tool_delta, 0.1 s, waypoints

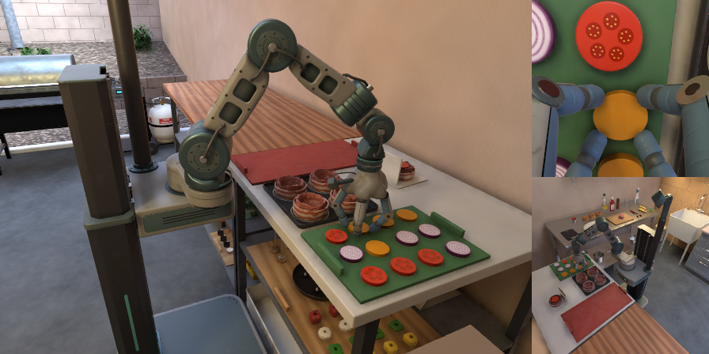R 245 499 754, 0 100 0, 37 0 93, 48, tips 0 -34 157, 34 0 157, 0 33 157, -33 0 157. Base. Camera 527, 0 44 90, 100 -1 0

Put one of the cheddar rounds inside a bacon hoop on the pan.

R516510467501499500485t500505498i490500497m500490497r509500497 B500500500
